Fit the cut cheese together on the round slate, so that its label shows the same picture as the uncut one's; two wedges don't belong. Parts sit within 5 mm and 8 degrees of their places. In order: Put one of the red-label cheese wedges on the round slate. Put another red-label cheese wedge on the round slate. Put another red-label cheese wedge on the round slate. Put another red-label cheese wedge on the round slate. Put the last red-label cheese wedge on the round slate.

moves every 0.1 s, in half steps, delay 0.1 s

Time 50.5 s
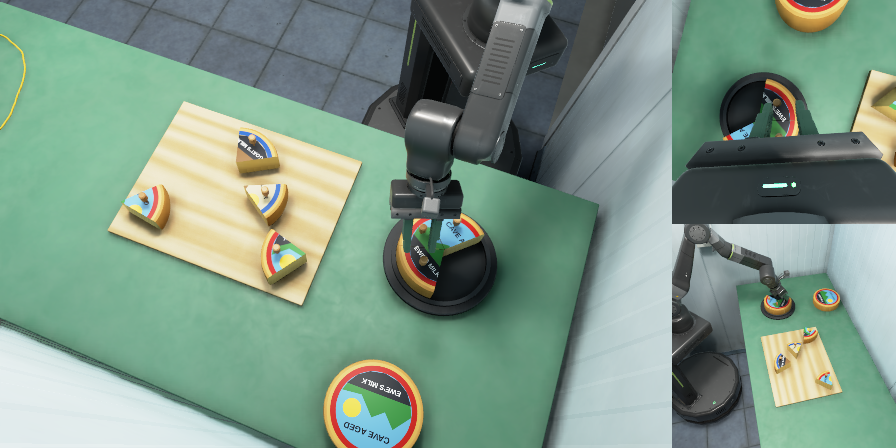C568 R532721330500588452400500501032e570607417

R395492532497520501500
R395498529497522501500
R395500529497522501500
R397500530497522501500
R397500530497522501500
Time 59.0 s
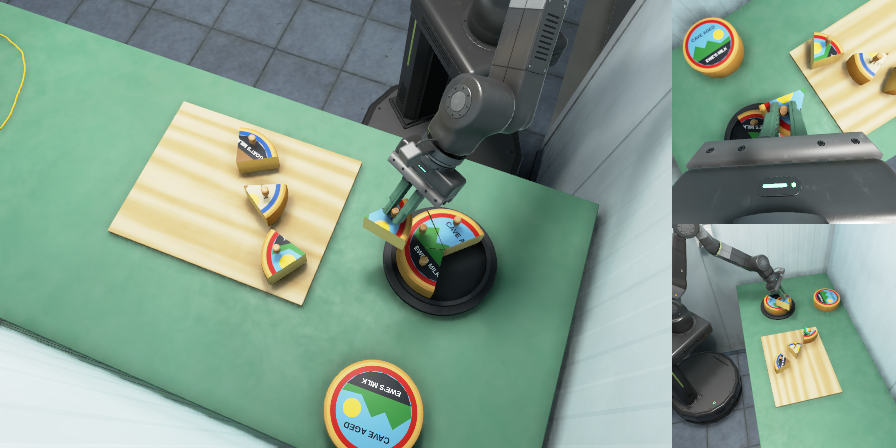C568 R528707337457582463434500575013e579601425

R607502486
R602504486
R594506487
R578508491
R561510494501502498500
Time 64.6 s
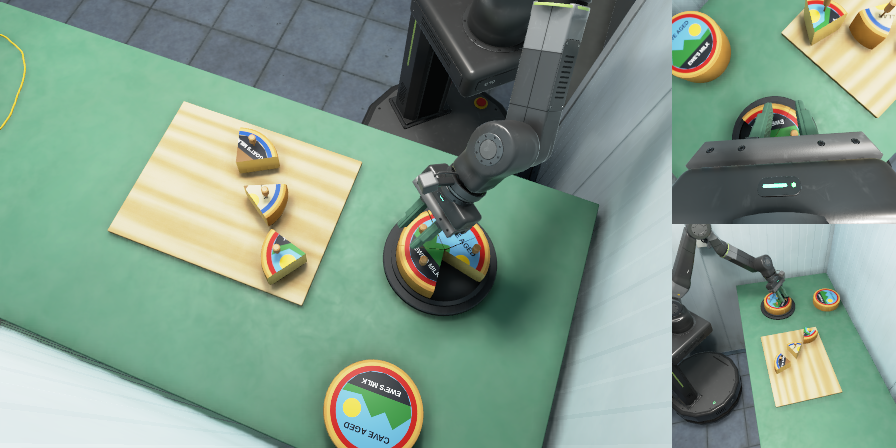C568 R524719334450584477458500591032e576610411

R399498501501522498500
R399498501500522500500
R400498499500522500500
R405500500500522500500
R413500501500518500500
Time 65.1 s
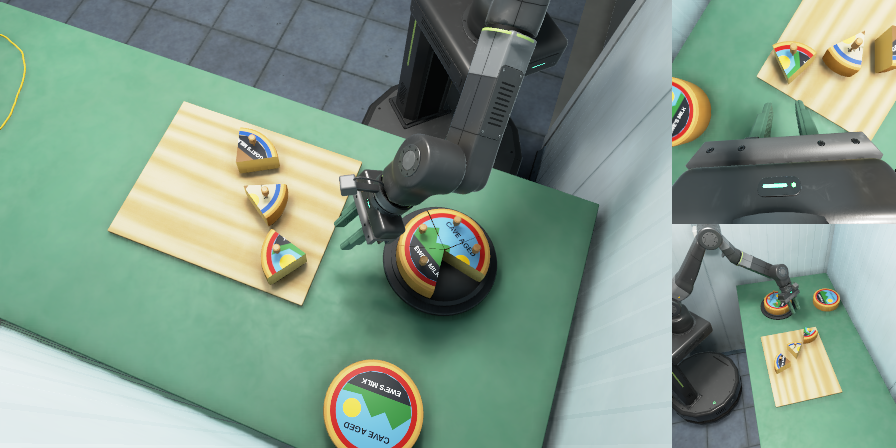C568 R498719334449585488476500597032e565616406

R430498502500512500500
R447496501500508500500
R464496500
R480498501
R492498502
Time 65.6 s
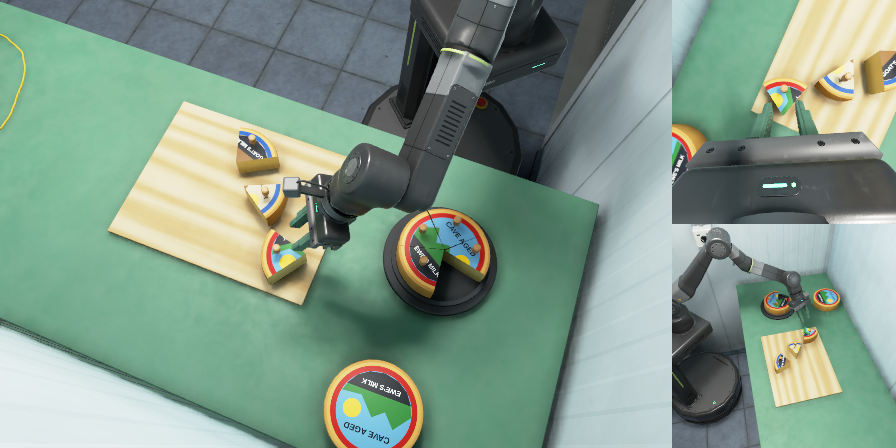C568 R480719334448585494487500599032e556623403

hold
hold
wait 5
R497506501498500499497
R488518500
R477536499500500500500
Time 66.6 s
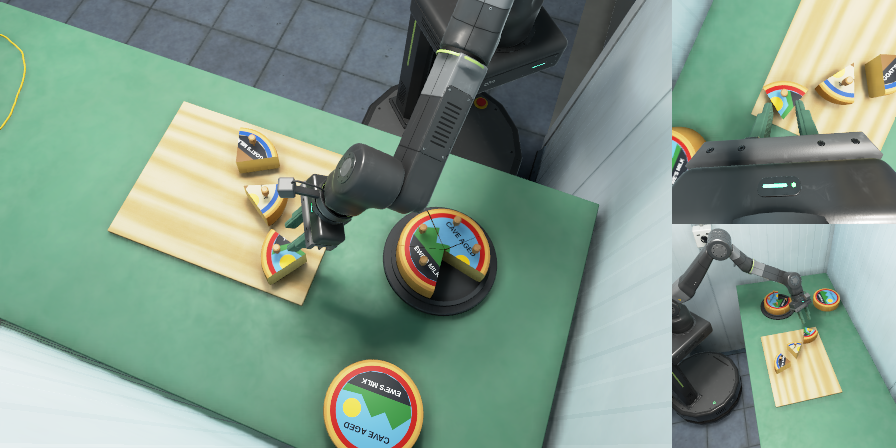C568 R479720333448585493487500599032e555624402

R471550498500500500497
R471550498
R474540500500500500497
R484526502
R492516502
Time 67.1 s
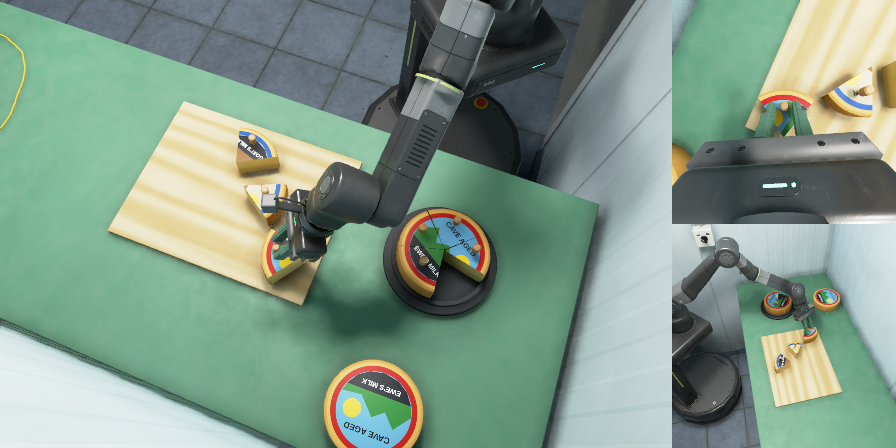C568 R471732332449586493487500599023e549632397

R496506502
hold
hold
R502496501499500502497
hold
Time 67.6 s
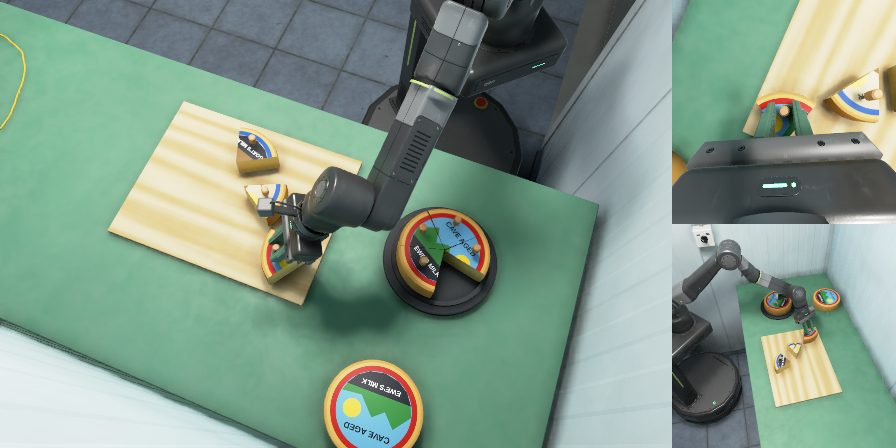C568 R470734332449585493487500599023e548634397

R501498503500500500500
hold
R501498503500500500497
hold
R501498503500500500497
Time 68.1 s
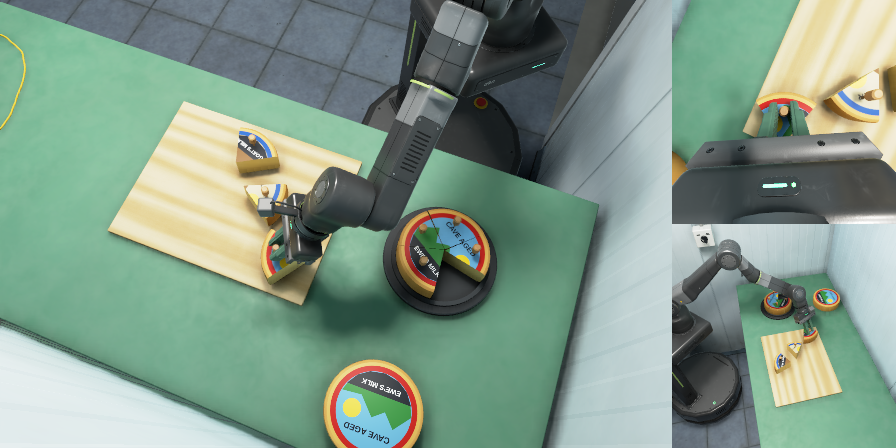C568 R470734332448585493487500599017e548634397

hold
R502498501500500500497
hold
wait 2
R501484503
R501468503
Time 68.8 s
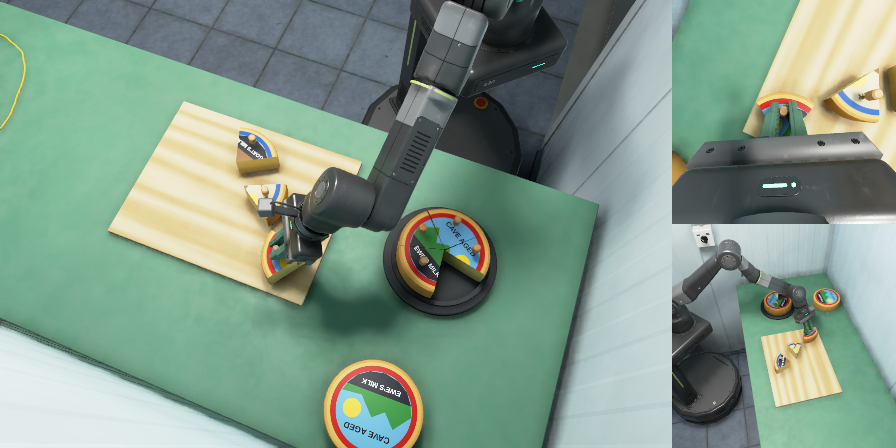C568 R470734332449585493487500599013e548634397

R501440503
R506420502500498500500
R522406500500490500500
R541410496500480500500
R558430492499464502500
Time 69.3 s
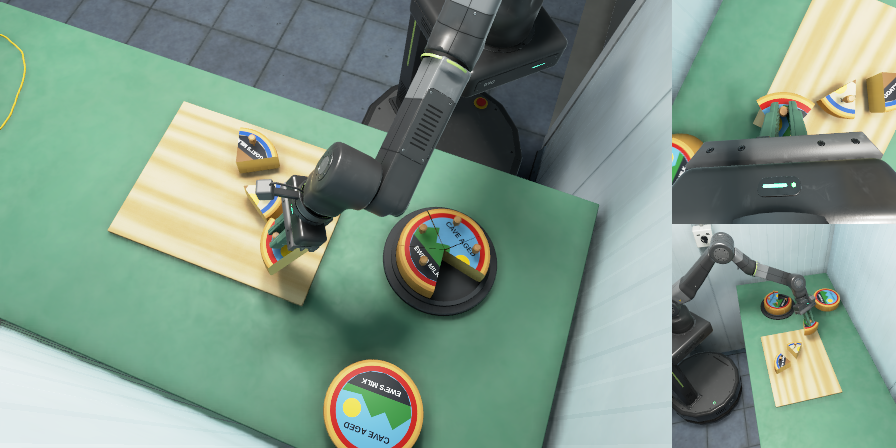C568 R473716332449586491481500598013e552626402

R569458490499450502500
R576476490500444500500
R579488489500442500500
R579494489500442500500
R579496489500442500500
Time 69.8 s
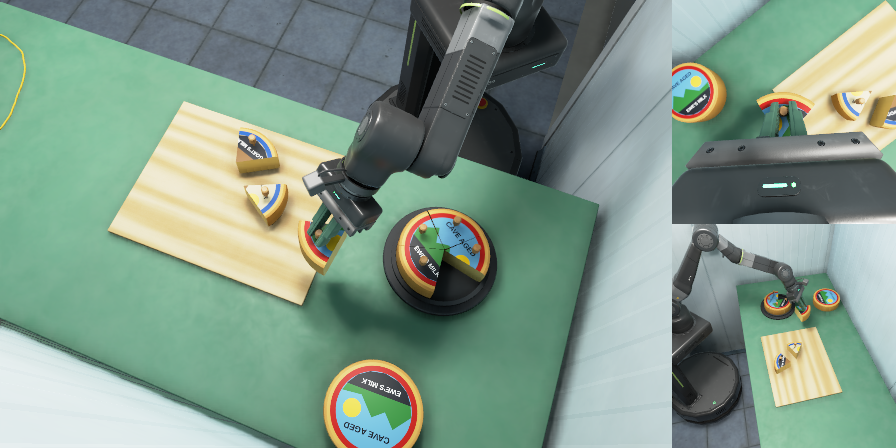C568 R493707328459585467437500578013e562613412

R580496488500442500500
R580496490500442500500
R580498490500442500500
R580496490500442500500
R580498490500442500500
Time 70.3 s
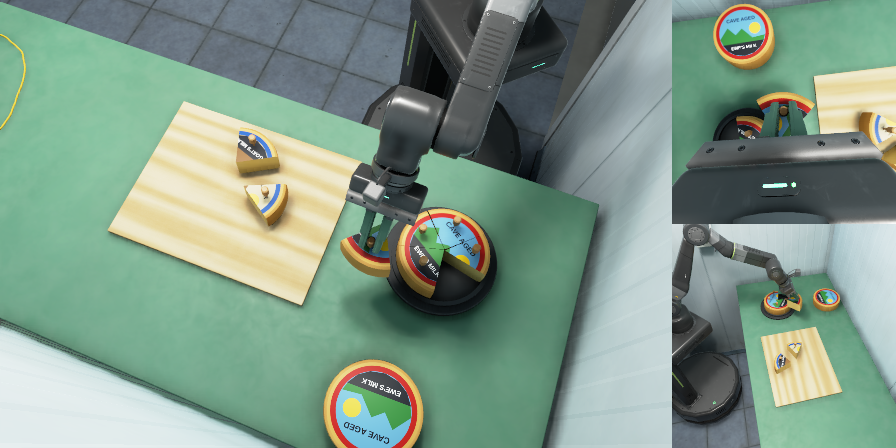C568 R515707324482585451406500533013e568607418

R580498490500442500500
R580498490500442500500
R580500490500442500500
R576502493501444498500
R574504493501450498500
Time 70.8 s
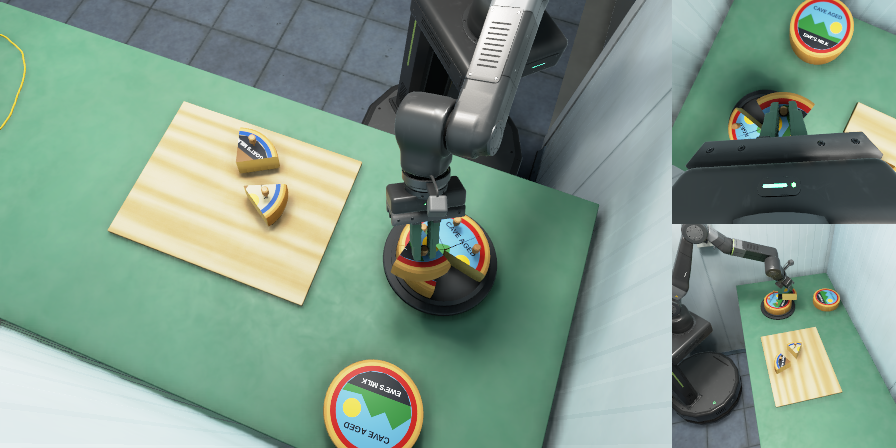C568 R536708321511585449402499479013e570606419

R565508495500462500500
R557508494500474500500
R540506497500486500500
R523504501500494500500
R512502503
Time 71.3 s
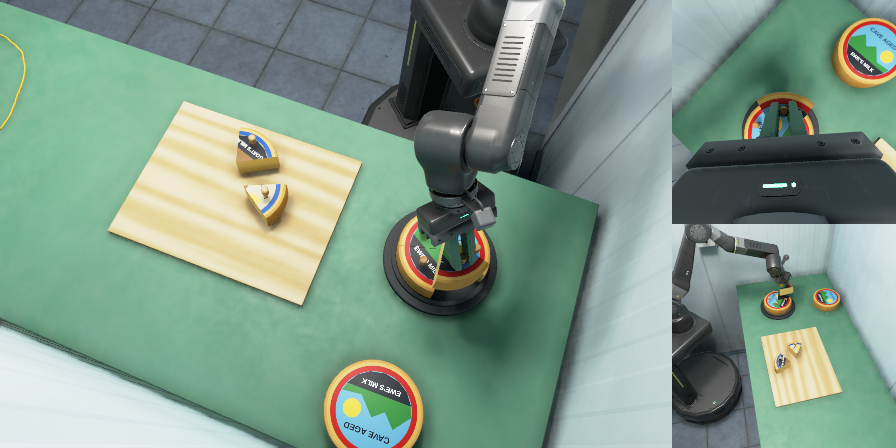C568 R551710319524585454411500454013e572607416

hold
hold
hold
R504504501
R510516499
R513534502
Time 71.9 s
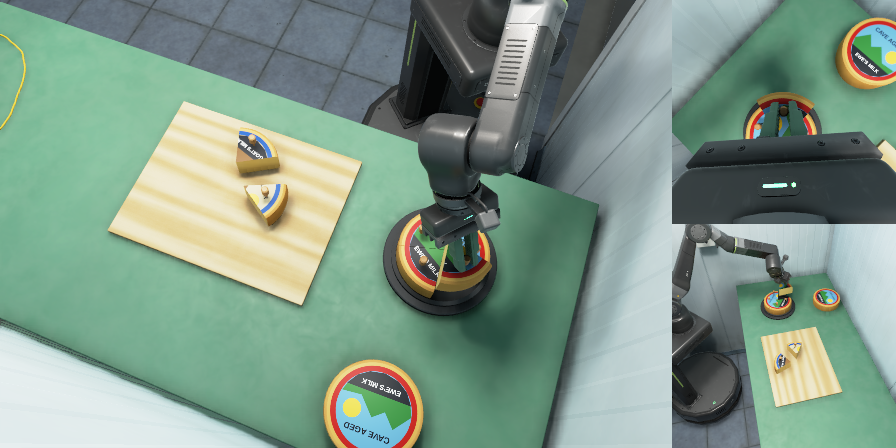C568 R553713319524585454411500454013e573608414

R511548505
R507554507
R503548509
R498540511
R496532509
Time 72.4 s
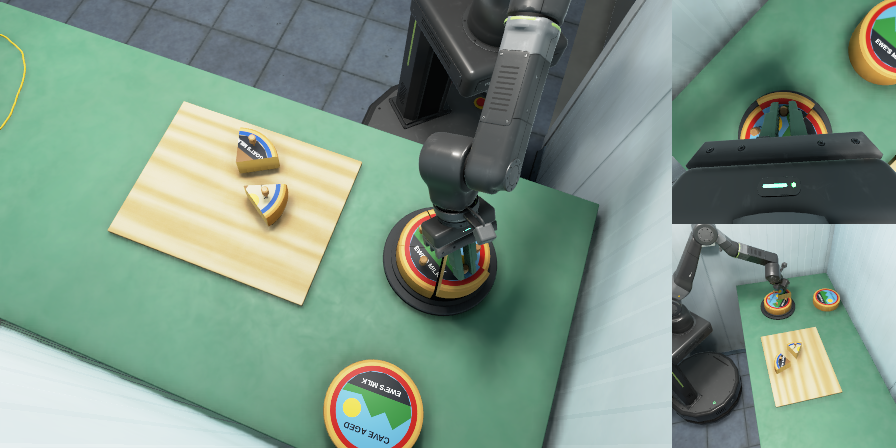C568 R554727320524585454411500454013e572613409

R500526507
R501520506
R501514503
R501508503
R501502503
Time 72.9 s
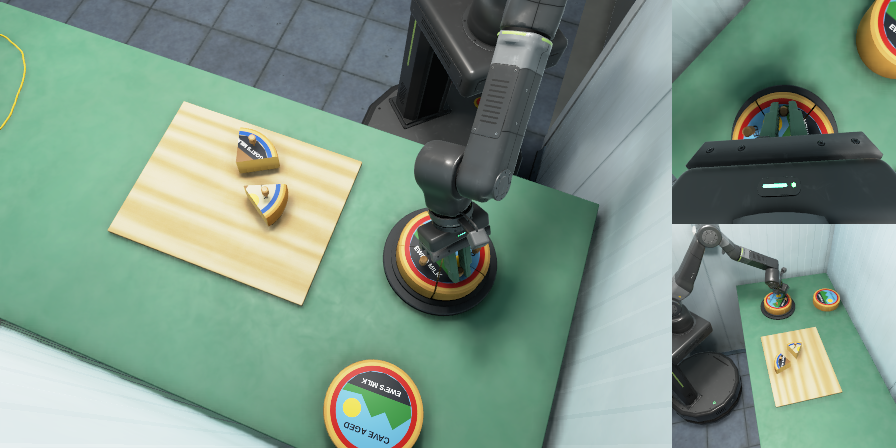C568 R554732320524585454411500454013e571615406

hold
R501498503
hold
hold
hold
R501498503500500500519
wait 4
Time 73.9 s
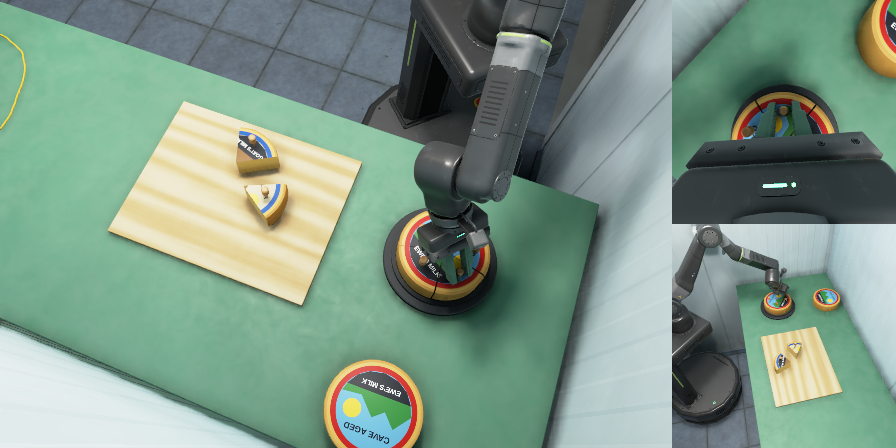C568 R554733320524585454411500454032e571615406

hold
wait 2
R499490504
R497476508
R496456514
R496440521
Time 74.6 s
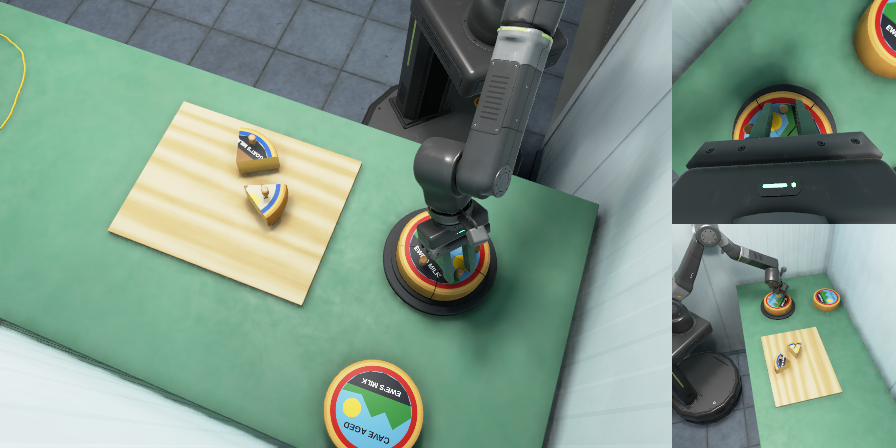C568 R553730321524585454411500454032e571614407

R498430537
R502426549
R508434558
R512448563
R512460555
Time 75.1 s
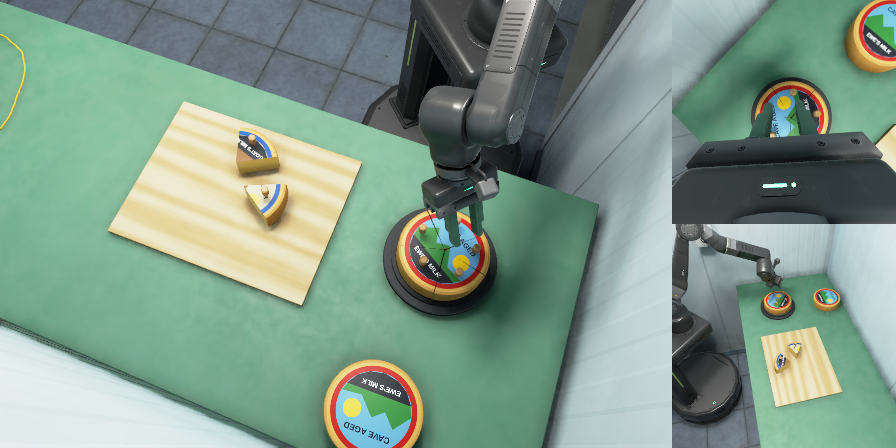C568 R554712333524585454411500454032e574603422

R509470544
R509480530
R507488519
R503494509
hold
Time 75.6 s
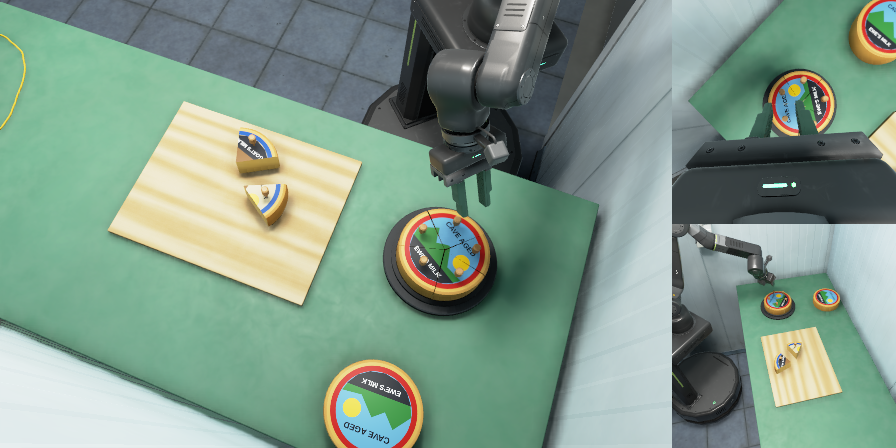C568 R556706342524585454411500454032e577597434

hold
hold
hold
hold
hold
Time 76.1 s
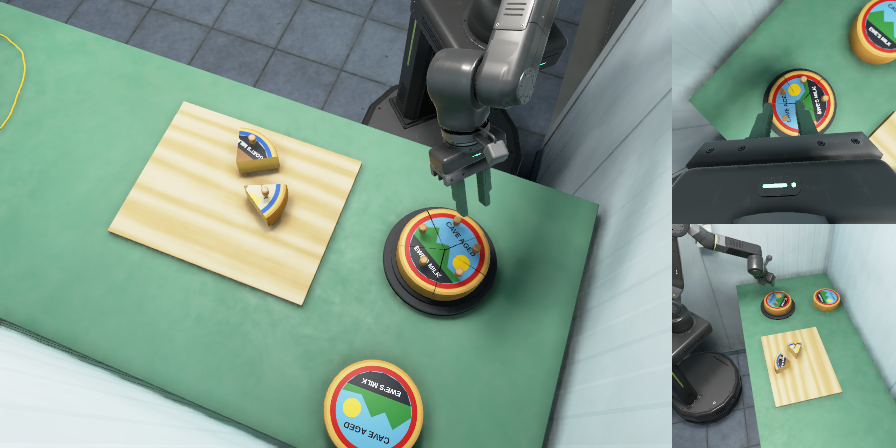C568 R556706342524585454411500454032e577597434

hold
hold
hold
hold
hold
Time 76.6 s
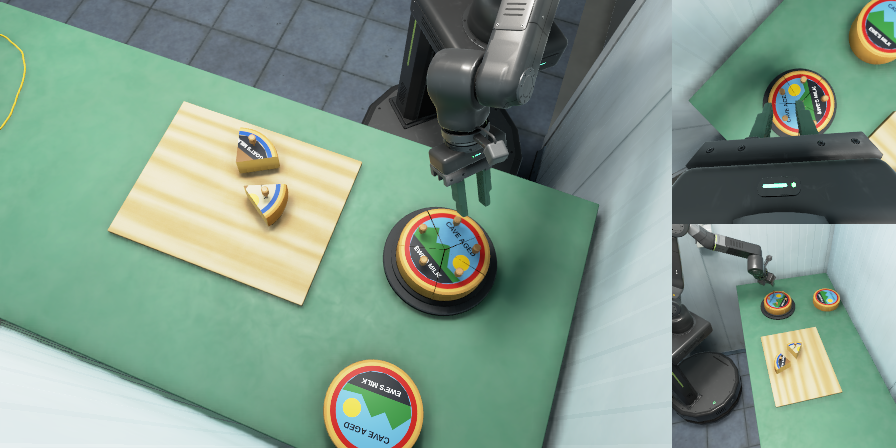C568 R556706342524585454411500454032e577597434

done
